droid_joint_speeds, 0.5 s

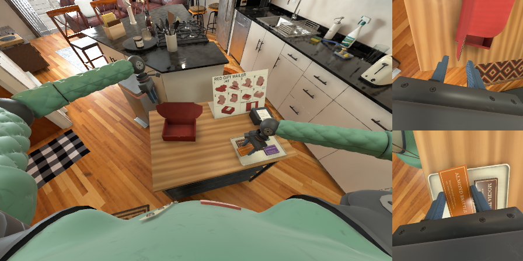R joints 48 74 -83 126 72 -61 -54, 484 -329 64, -7 25 -97, 96 28 0, 53. L joints 70 47 -79 95 94 -85 -47, 781 227 218, -20 -23 -95, -98 7 19, 38. Torso joints 828. Base. Head -3 54. Camera 135 -6 777, 58 -3 -82, -5 -100 0

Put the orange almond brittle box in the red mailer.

[0.07, -0.41, 0.12, 0.06, -0.28, -0.22, 1.30, 0.61, 0.00, 0.00, 0.00, 0.00, 0.00, 0.00, 0.00, 0.66, 0.001, 0.000, 0.000, 0.000, 0.00, 0.00]
